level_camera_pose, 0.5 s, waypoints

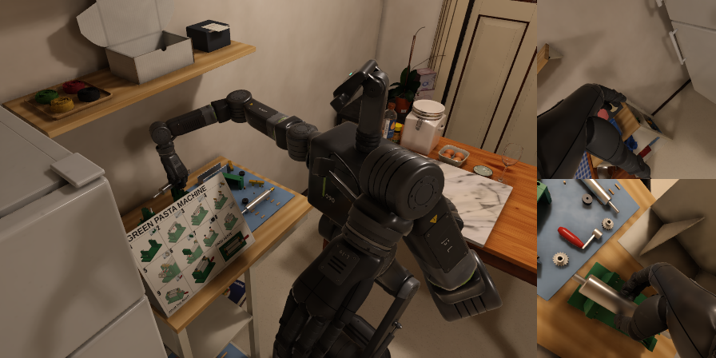R -378 916 1190, -38 90 22, 76 44 -48, 23, tips 15 28 124, 23 66 125, 7 66 125, -10 42 56, -22 42 51. L 57 468 296, 0 100 0, 77 0 63, 96, tips 15 12 123, 21 -106 124, 4 -106 125, -13 -107 122, -28 -104 102. Base. Camera 1090, -1 61 79, 100 2 0
R406729547462590522576544452023t500500500i500500500m500500500r500500500l500500500 L514617324500600500577500563096t500500500i500500500m500500500r500500500l500500500 B500500500

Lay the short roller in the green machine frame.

R395738538457587526574550455009t504535485i498481493m499482492l501499501
